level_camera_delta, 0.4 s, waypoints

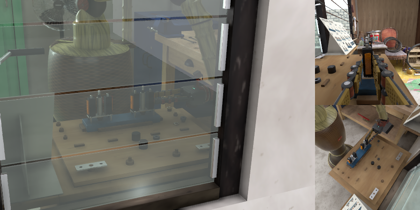R 12 506 1449, -90 -1 -43, -43 0 90, 22. Base. Camera 596, 1 34 94, 100 -2 0

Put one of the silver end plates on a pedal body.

R521501500503500494517 B500500500
